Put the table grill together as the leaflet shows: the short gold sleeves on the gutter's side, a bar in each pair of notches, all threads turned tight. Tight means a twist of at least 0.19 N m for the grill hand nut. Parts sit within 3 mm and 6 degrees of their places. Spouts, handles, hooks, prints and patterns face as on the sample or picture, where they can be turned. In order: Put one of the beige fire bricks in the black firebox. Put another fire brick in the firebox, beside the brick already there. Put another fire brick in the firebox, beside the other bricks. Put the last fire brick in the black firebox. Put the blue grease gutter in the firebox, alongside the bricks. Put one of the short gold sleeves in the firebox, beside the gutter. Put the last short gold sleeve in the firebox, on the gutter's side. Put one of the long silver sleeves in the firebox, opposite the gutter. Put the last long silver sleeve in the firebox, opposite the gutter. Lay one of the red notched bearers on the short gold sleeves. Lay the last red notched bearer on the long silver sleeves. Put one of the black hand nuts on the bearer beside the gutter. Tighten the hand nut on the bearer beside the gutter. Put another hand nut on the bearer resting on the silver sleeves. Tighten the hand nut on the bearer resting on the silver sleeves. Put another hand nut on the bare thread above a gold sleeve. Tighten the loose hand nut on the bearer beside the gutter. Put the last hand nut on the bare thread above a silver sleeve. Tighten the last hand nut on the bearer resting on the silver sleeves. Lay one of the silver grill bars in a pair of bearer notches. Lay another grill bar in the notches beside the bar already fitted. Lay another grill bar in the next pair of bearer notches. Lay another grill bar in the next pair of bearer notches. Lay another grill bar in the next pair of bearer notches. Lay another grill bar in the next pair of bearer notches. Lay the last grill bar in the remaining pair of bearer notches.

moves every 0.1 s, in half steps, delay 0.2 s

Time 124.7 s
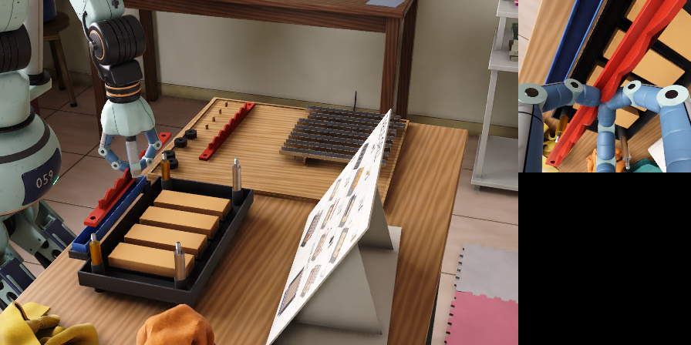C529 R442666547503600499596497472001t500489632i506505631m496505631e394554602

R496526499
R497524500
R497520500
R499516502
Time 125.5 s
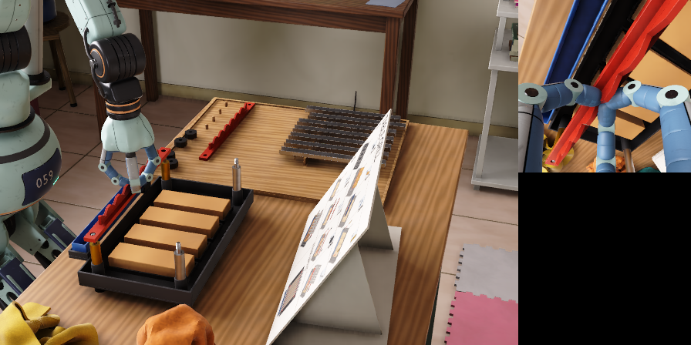C529 R441674547503600498596497472001t500489632i506505631m496505631e397556600

hold
hold
R500502500
R500508500
R500510500
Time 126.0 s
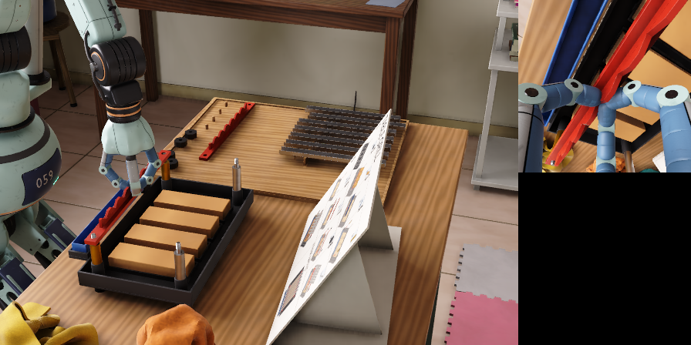C529 R441675547503600498596496472001t500489632i506505631m496505631e397556599

R500508500
R500504500
hold
hold
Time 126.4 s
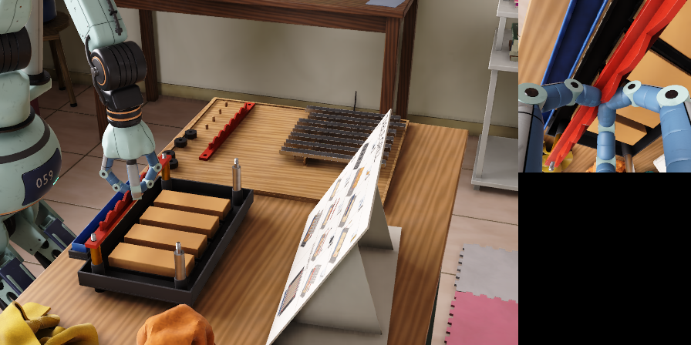C529 R441677547503600498596496472001t500489632i506505631m496505631e398557598

Rt500509494i488492490m512491489
R500496500t500501500i499500500m501500500
Rt500498500i502501500m498501500
Rt500496500i504502500m496502500
Rt500494499i505503499m493503499
Rt500495500i505502501m493503500
